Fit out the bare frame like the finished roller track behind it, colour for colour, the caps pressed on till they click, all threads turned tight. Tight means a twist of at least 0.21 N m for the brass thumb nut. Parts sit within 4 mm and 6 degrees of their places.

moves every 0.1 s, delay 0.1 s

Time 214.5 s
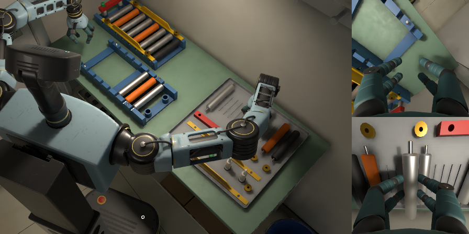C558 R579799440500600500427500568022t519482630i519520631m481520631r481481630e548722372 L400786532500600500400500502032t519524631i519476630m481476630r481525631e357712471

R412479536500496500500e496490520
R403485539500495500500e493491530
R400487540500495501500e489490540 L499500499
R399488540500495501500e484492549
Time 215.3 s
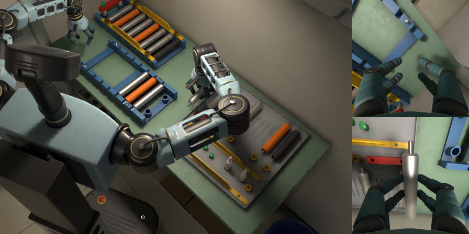C558 R523787464501600500422501562022t519482630i519520631m481520631r481481630e542715391 L399788532500600500400500502032t519524631i519476630m481476630r481525631e357713471

R398488541501495501500e448497563
R398488541501495501500e439498561
R400488539501496501500e432502557
R403489537501496501500e426503550
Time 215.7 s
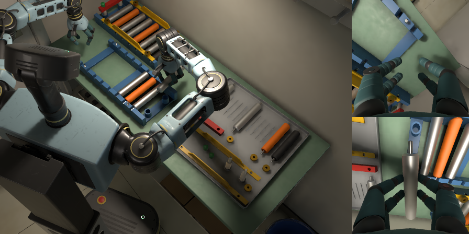C558 R491783477500600499419501558022t519482630i519520631m481520631r481482630e527714410 L399788532500600500400500502032t519524631i519476630m481476630r481525631e357713471

R415490531501496501500
R434492524
R457494515
R477497507
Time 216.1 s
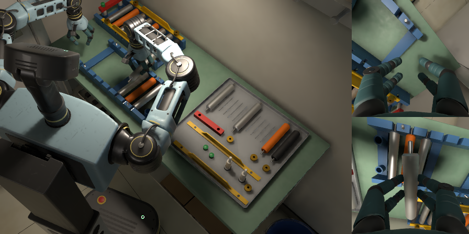C558 R464780488500600499416501555022t519482630i519520631m481520631r481482630e505714424 L399788532500600500400500502032t519524631i519476630m481476630r481525631e357713471

hold
hold
R499499499
hold
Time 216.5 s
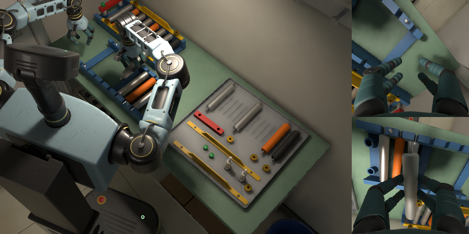C558 R458780490500600500416500554022t519482630i519520631m481520631r481482630e500715426 L399788532500600500400500502032t519524631i519476630m481476630r481525631e357713471

hold
hold
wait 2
R502499498
R502499497t500528486i500456469
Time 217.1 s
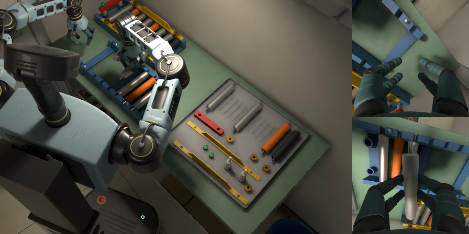C558 R458780490500600500416500554022t519482630i519520631m481520631r481482630e500715426 L399788532500600500400500502032t519524631i519476630m481476630r481525631e357713471

hold
hold
hold
hold
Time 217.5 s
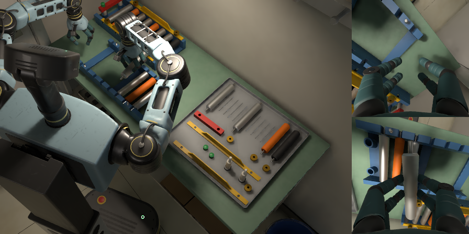C558 R458780490500600500416500554022t519482630i519520631m481520631r481481630e500715426 L399788532500600500400500502032t519524631i519476630m481476630r481525631e357713471

B500499497
B500495489
B499490477
B499484465
B499479453
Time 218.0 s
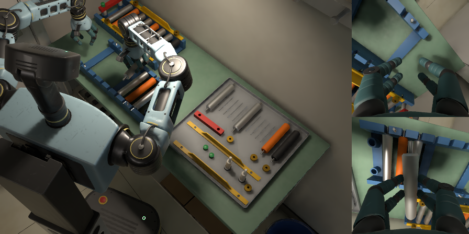C558 R463780488500600500418500557022t519482630i519520631m481520631r481481630e504715422 L405789532501600500400501505032t519524631i519476630m481476630r481525631e362713472

B498474443
B497470435
B497468429
B497466424
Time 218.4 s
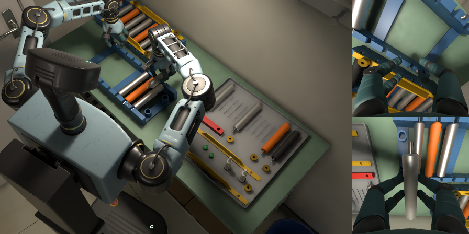C558 R492780474500600500428500569022t519482630i519520631m481520631r481481630e521715403 L442788527500600500402500521032t519524631i519476630m481476630r481525631e389713475

B497465420
B497464420
B496465421
B496466425
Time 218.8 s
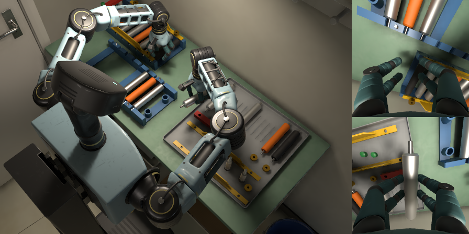C558 R528780447500600500446500584022t519482630i519520631m481520631r481481630e540715372 L491788510500600500410500543032t519524631i519476630m481476630r481525631e427713472

B497469430
B498472438
B498476447
B499481457
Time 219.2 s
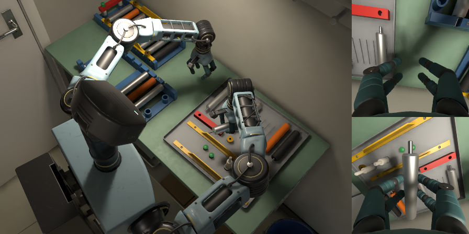C558 R554780416500600500464500593022t519482630i519520631m481520631r481481630e550715340 L531788485500600500420500561032t519524631i519476630m481476630r481525631e460713461

Rt500527487i500456468r500539476 B499486468
B500491480
hold
hold
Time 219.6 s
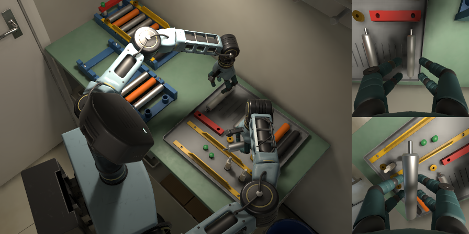C558 R564780399499600500474499596022t519481630i519520631m481520631r481481630e553715324 L549788470500600500427500568032t519524631i519476630m481476631r481525631e476713453

hold
hold
hold
hold
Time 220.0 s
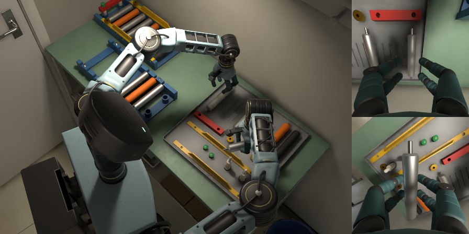C558 R564780400500600500474500596022t519481630i519520631m481520631r481481630e553715324 L548788471500600499427501568032t519524631i519476630m481476630r481525631e476713453

hold
hold
hold
L498507499
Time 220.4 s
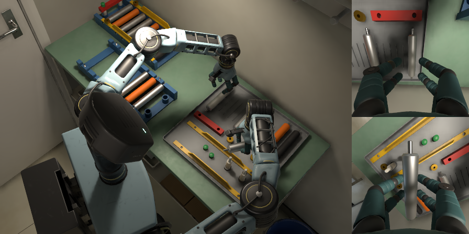C558 R564780400500600500474500596022t519481630i519520631m481520631r481481630e553715324 L549788471500600500427500568032t519524631i519476630m481476630r481525631e476713453

L498516499
L496528500
L495538501
L495545501
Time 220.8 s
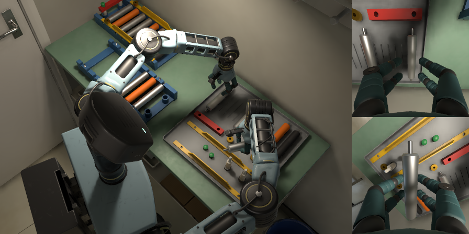C558 R564780400500600500474500596022t519481630i519520631m481520631r481481630e553715324 L548792471500600500427500568032t519524631i519476630m481476630r481525631e476715453

L496548500501501500500
L497542500
L498532499t500496501i500504501m500504501r500495500
L499520499
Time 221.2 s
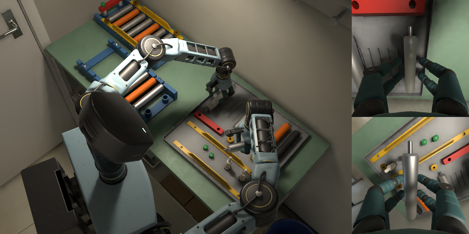C558 R564780400500600500474500596022t519481630i519520631m481520631r481481630e553715324 L547807472500600500427500569032t519524631i519476630m481476630r481525631e479722452

L499510498t500495500i500504500m500504500r500495500
Lt500498499i500501499m500501499r500498499
Lt500487495i500519493m500519493r500482493
Lt500477489i500535482m500535482r500466482
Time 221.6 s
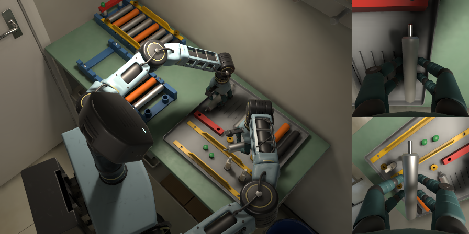C558 R564780400500600500474500596022t519481630i519520631m481520631r481481630e553715324 L547812471500600500428500569027t519521631i519478631m481478631r481521631e480725451

Lt500470484i500544472m500543472r500457472
Lr500459473
Lt500472486
L499496499
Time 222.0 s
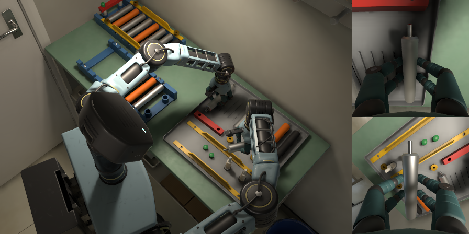C558 R564780400500600500474500596022t519481630i519520631m481520631r481481630e553715324 L547813471500600500428500569022t519518630i519480631m481480630r481518630e480725451

L499488499
L500473494500502500500
L502453484500506500500
L505438464500514500500
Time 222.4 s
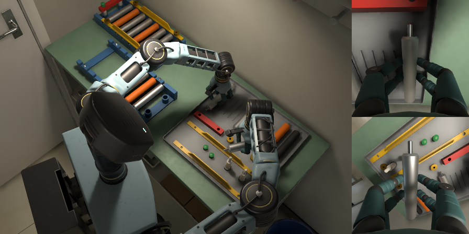C558 R564780400500600500474500596022t519481630i519520631m481520631r481481630e553715324 L547810471500600500428500569022t519518630i519480631m481480630r481518630e479723452

L510431438500525500500
Ri500456467m500458471r500539477 L514434418500533500500e506462492
L516445408500538500500
L513460419500534501500
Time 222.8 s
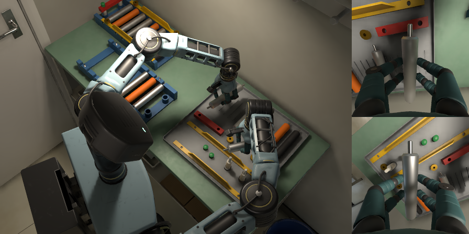C558 R564780400500600500474500596022t519481630i519519631m481520631r481481630e553715324 L550791456501600500444500583022t519518630i519480631m481480630r481518630e477712453

L509475443500524501500
L504487468
L501494485499506500500
hold
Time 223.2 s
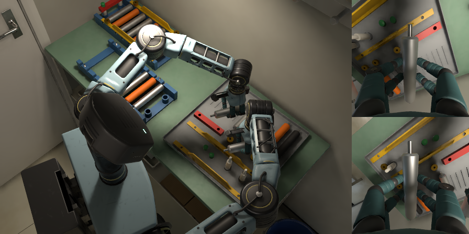C558 R564780399500600500474500596022t519481630i519519631m481519630r481481630e553715324 L554781436500600501471499596022t519518630i519480631m481480630r481518630e481706449

hold
hold
hold
B499502502
B497509508
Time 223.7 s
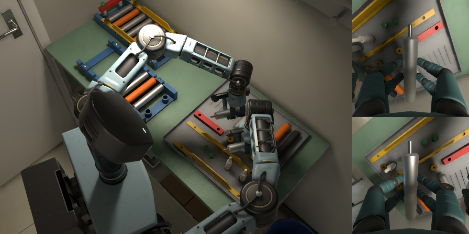C558 R564780400500600500474500596022t519481630i519519631m481519630r481481630e553715324 L554780435500600500473500596022t519518630i519480631m481480630r481518630e481706449

B494518517
B491528526
B488537534
B485545542
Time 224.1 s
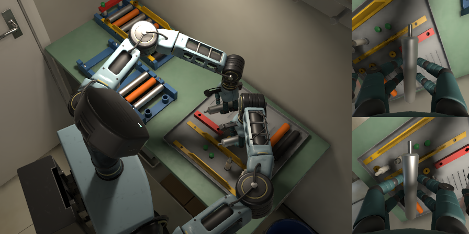C558 R557780409499600501470499595022t519481630i519519631m481519630r481481630e548715333 L546780443500600500469500595022t519518630i519480631m481480630r481518630e471706455

B483552548
B481556552
B479559555
B478561558
